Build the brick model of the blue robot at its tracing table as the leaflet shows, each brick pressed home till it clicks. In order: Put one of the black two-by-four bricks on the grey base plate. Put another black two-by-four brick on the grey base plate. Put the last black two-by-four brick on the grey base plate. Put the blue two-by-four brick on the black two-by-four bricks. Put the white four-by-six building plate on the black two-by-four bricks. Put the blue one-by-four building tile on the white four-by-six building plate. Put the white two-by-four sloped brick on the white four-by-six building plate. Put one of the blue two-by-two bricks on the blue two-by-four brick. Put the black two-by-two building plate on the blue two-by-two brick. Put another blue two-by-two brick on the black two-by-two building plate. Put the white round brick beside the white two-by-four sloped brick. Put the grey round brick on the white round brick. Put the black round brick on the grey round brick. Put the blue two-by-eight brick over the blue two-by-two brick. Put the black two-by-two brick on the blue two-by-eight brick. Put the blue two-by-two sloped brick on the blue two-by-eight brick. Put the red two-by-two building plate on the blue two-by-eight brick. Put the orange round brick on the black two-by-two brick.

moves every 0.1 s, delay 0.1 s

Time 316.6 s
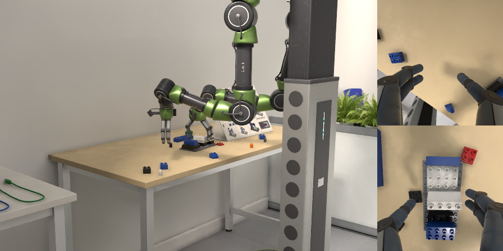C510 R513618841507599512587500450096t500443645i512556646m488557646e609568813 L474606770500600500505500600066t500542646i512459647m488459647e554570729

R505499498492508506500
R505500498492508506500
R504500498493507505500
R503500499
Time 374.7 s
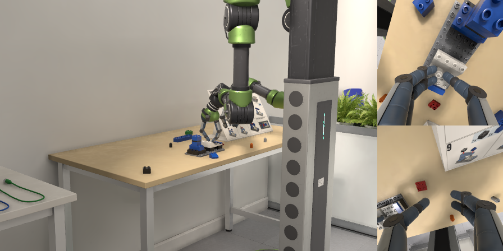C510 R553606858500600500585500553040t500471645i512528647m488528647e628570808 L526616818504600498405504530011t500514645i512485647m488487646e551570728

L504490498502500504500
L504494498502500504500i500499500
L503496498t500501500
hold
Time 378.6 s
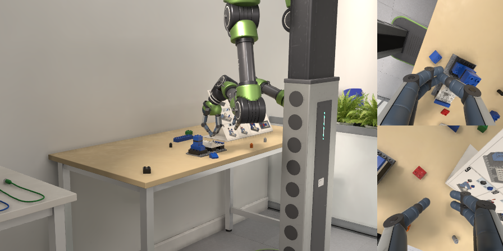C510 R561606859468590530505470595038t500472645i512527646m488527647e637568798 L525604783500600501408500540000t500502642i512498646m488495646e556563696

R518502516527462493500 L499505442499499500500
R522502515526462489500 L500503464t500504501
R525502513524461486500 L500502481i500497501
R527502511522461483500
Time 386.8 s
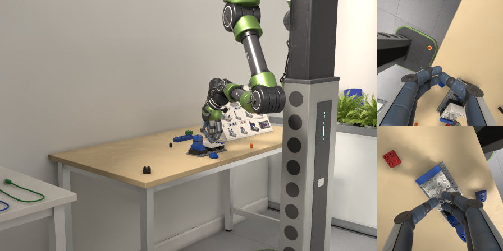C510 R526610818501600496531496405005t500488645i512511647m488508646e616569810 L524606765500600500408500539000t500505642i512495647m488494646e569551677

Lt500481487i500517490m500517491
Lt500490494i500510495m500510495
Lt500497498i500504498m500504498
Lt500503501i500499501m500499500
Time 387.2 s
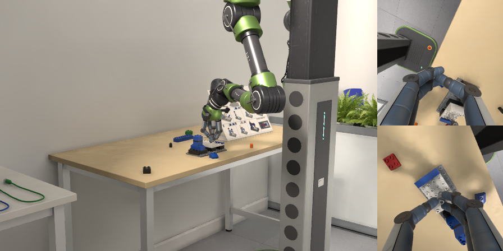C510 R528610817501600498531497405005t500488645i512511647m488508646e617569810 L524606765500600500408500539000t500499639i512499644m488499644e569551677

Lt500507503i500496502m500495502
Li500496502
hold
hold
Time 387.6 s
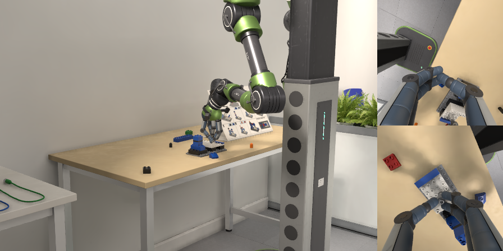C510 R528610817501600498531497405005t500488645i512511647m488508646e618569810 L524606765500600500408500539000t500503640i512496646m488495646e569551677

R501500500499500500500 Lt500496499i500503499m500503499
R501501500498500499500 Lt500507502i500499501m500501501
R501502500 Lt500505503
R501503500 Lt500505503
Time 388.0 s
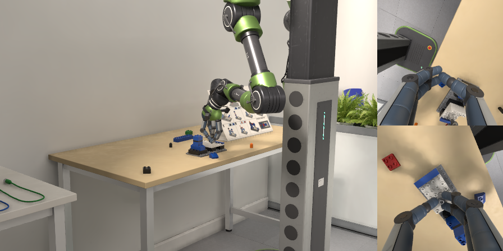C510 R528611817502600496531496405005t500488645i512511647m488508646e617569810 L524606765500600500408500539000t500507642i512495647m488495646e569551677

R501503500 Lt500502502i500499500
R500503501 Lt500499501i500501500m500501500
R500502500 Lt500498501
Lt500497500
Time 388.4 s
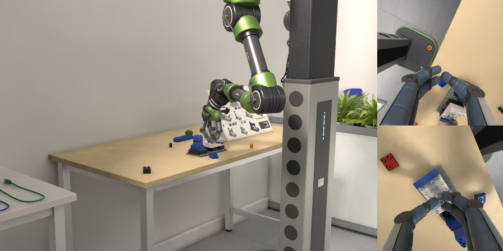C510 R528612817502600496531495405005t500488645i512511647m488508646e617569810 L524606765500600500408500539000t500511645i512494647m488495647e569551677

R501500499i500492497m500496499 Lt500496500
R502500498 Lt500492496i500508496m500507497
R503500499 Lt500482490i500516491m500515492
R503500500 Lt500475483i500523487m500522487
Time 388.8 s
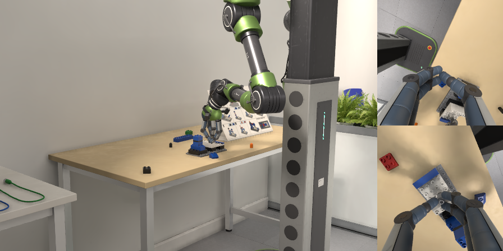C510 R528612817502600496531495405005t500488645i512511647m488508647e617569810 L524606765500600500408500539000t500505644i512498646m488498646e569551677

R502500502 Lt500481489i500516491m500516491
R501500502 Lt500490494i500509495m500510495
R500500502 Lt500498499i500503499m500504499
R499501500 Lt500504502i500498501m500499501
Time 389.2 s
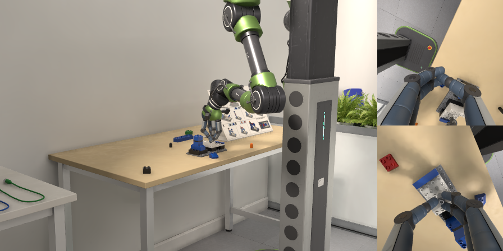C510 R529612817502600496531495405005t500488645i512511647m488508647e618569810 L524606765500600500408500539000t500502642i512500645m488500645e569551677

R499503500 Lt500505502i500497501m500497501
R500505499
R501507500
R501509500
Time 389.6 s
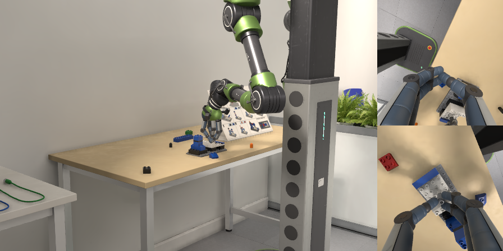C510 R528613817502600496531495405005t500488645i512511646m488508647e617569810 L524606765500600500408500539000t500505643i512498646m488498646e569551677

hold
hold
R500502500
R500500500
R500499500
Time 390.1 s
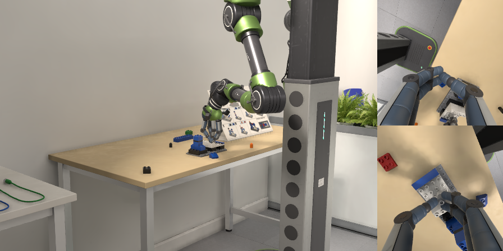C510 R529613817502600496531495405004t500488645i512510646m488507646e618569810 L524606765500600500408500539000t500506643i512497646m488497646e569551677

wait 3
Rt500503499i500496498m500499499 Lt500500501m500501500
Rt500501500i500499500m500499500 Lt500500501
Rt500499500i500502500m500502500 Lt500499500i500501500
Rt500497500i500503500m500503500
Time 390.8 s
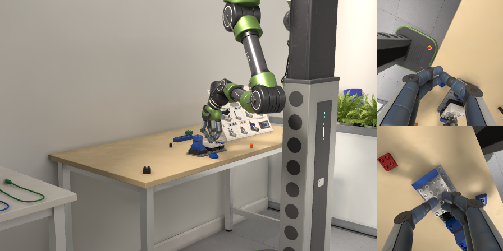C510 R528613817502600496531495405007t500487645i512512647m488509647e617569810 L524606765500600500408500539000t500506644i512497646m488497646e569551677

Rt500496500i500504500m500504500
Rt500491500i500508500m500512500
Rt500486501i500515500m500521500
Rt500489500i500512500m500516500 Lm500502499
Rm500509500 Li500502499
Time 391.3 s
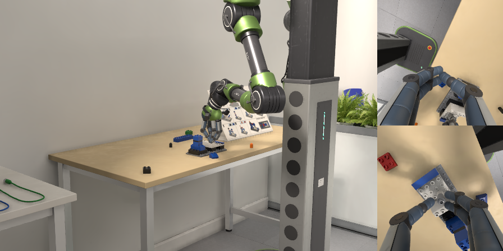C510 R528613817502600496531495405023t500478645i512519647m488518647e617569810 L524606765500600500408500539000t500506644i512497646m488497646e569551677

Rt500498500
hold
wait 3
R501496500
R501491500
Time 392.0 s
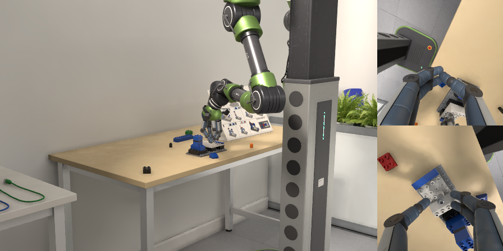C510 R528613817502600496531495405038t500472646i512527647m488527647e618569810 L524606765500600500408500539000t500506644i512497646m488497646e569551677

R498482501 Lt500499500
R493472503500499501500
R479468509500496501500
R458473517501491501500
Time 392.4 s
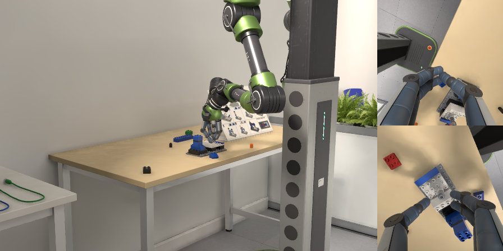C510 R526607818502600496532496405038t500472646i512527647m488527647e615569810 L524606765500600500408500539000t500506644i512497646m488497646e569551677

R439484525501486501500
R427496529502484501500
R423506532502483501500
R422513532502483502500
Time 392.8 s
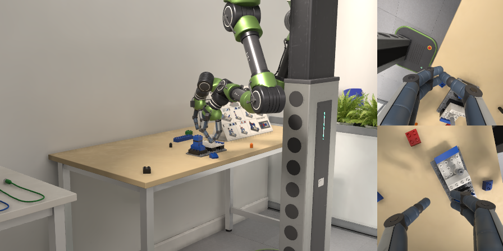C510 R510603825502600497544496410038t500472646i512527647m488527647e603567810 L524606765500600500408500539000t500506644i512497646m488497646e569551677

R424517531502482502500
R427521530502482503500
R438523526501484503500
R454524519501489502500
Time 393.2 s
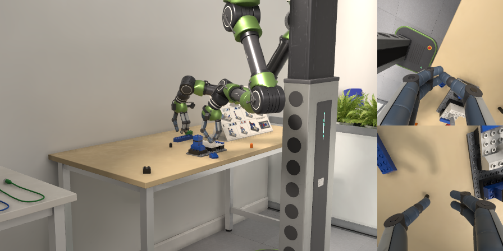C510 R486609834502600499560498420038t500472646i512527647m488527647e584560813 L524606765500600500408500539000t500506644i512497646m488497646e569551677

R472521512500493502500
hold
R496507502
hold
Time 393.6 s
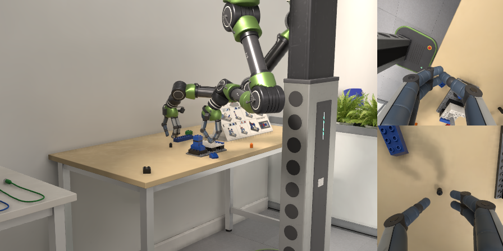C510 R476615839501600499566499425038t500472646i512527647m488527647e574554816 L524606765500600500408500539000t500506644i512497646m488497646e569551677

hold
hold
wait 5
R502505500t500505500i500495500m500495500
R502511500
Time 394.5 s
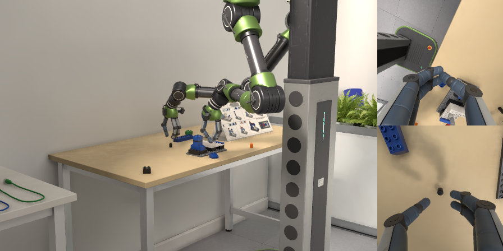C510 R476615839500600499566499425038t500472646i512527647m488527647e574554816 L524606765500600500408500539000t500506644i512497646m488497646e569551677

R502518500t500505500i500495500m500495500
R502521500t500505500i500495500m500495500
R501521500t500505500i500495500m500495500
R501519500t500505500i500495500m500495500
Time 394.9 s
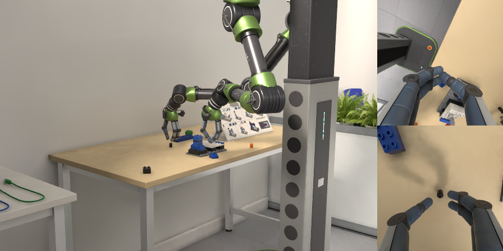C510 R477620839500600499566499425027t500478646i512522647m488522647e574554816 L524606765500600500408500539000t500506644i512497646m488497646e569551677

R501514500t500505500i500495500m500495500
R502509500t500505500i500495500m500495500
R502505500t500505500i500495500m500495500
Rt500505500i500495500m500495500
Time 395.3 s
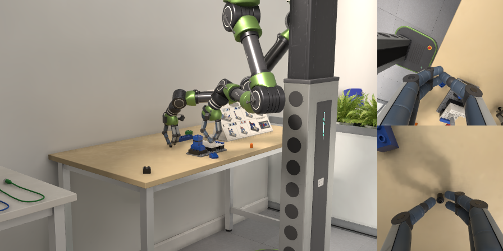C510 R476625839500600499566499425016t500484646i512516647m488516647e573553816 L524606765500600500408500539000t500506644i512497646m488497646e569551677

Rt500505500i500495500m500495500
Rt500505500i500495500m500495500
Rt500502499i500499499m500499499
Rt500504497i500497498m500497498
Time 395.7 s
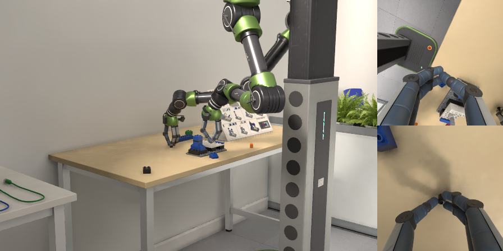C510 R477625839500600499566500425007t500488646i512512647m488512647e573553816 L524606765500600500408500539000t500506644i512497646m488497646e569551677

Rt500507496i500495497m500494497
R501499500t500508497i500494498
Rt500507498
Rt500506498
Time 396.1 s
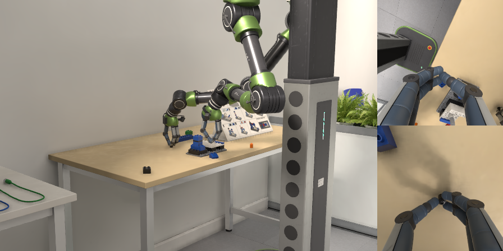C510 R477626839500600499566499425005t500489645i512512646m488512646e573553816 L524606765500600500408500539000t500506644i512497646m488497646e569551677

hold
hold
R506485498
R513471495
R529458489500499500500
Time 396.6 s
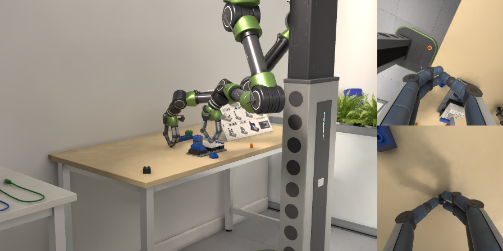C510 R477624838500600499566500425005t500489645i512512646m488512646e575554816 L524606765500600500408500539000t500506644i512497646m488497646e569551677

R546452482500499499500
R563453476499498499500
R573456472499497498500
R579461470498496498500
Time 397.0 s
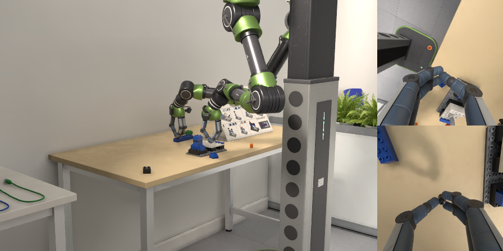C510 R487612834500600500567500426005t500489645i512511646m488512646e585561814 L524606765500600500408500539000t500506644i512497646m488497646e569551677

R581465468498496497500
R583475467498495497500
R581487469498495497500
R565505475
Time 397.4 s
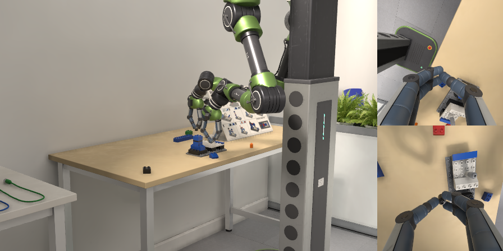C510 R511601824501600498570498429005t500489645i512512646m488512646e606568811 L524606765500600500408500539000t500506644i512497646m488497646e570551677

R545519484499497498500
R524520491
R511514496
hold
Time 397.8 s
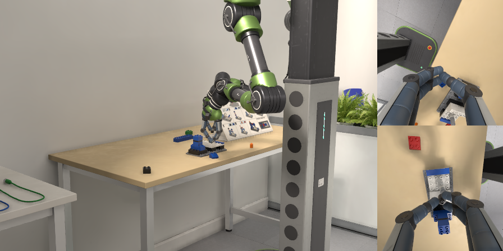C510 R528604818503600497573496431005t500489645i512512646m488512646e622570810 L524606765500600500408500539000t500506644i512497646m488497646e570551677

hold
hold
hold
R501502501
R500504501
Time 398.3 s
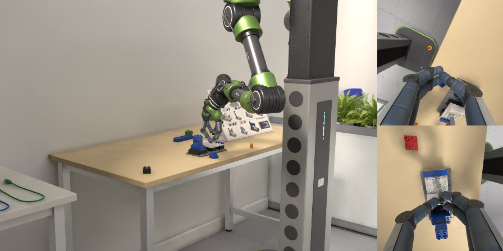C510 R528605817504600497573495432005t500489645i512512646m488512646e623570810 L524606765500600500408500539000t500506644i512497646m488497646e569551677

R500505501
R499505501
R499504500
R500502499
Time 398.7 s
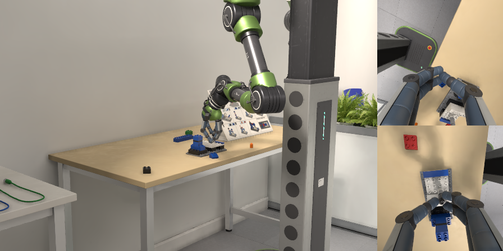C510 R528607818504600497573495432005t500489645i512512646m488512646e623570810 L524606765500600500408500539000t500506644i512497646m488497646e569551677

R501501498
hold
R503500499
R503500501
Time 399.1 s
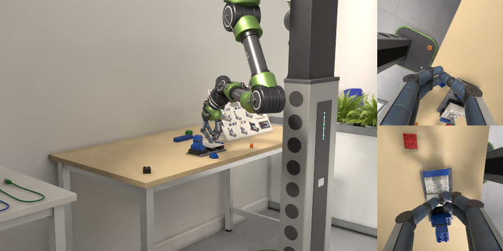C510 R528607817504600497573495432005t500489645i512511646m488512646e623570810 L524606765500600500408500539000t500506644i512497646m488497646e569551677

hold
R501500502
hold
R499501501
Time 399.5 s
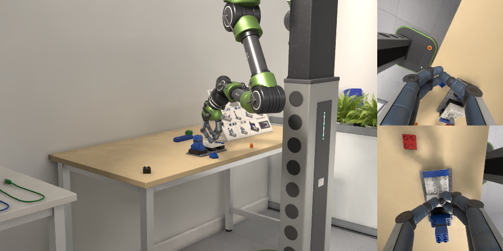C510 R529607817504600497573495432005t500489645i512512647m488512646e623570810 L524606765500600500408500539000t500506644i512497646m488497646e569551677

R499503500
R500505500
R501507500
R501509500
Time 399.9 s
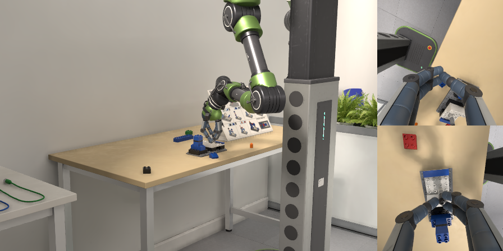C510 R528608818504600497573495432005t500489645i512511646m488512646e623570810 L524606765500600500408500539000t500506644i512497646m488497646e569551677

hold
Rt500505498i500494497
R501502500
R501499500
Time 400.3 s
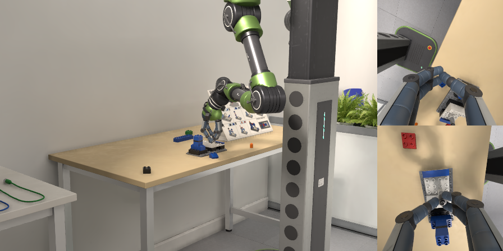C510 R528609817503600497573495432004t500490644i512511646m488511646e623570810 L524606765500600500408500539000t500506644i512497646m488497646e569551677

hold
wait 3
Rt500502499i500497499m500497499
Rt500501500i500500501m500500501
Rt500499500i500502500m500502500
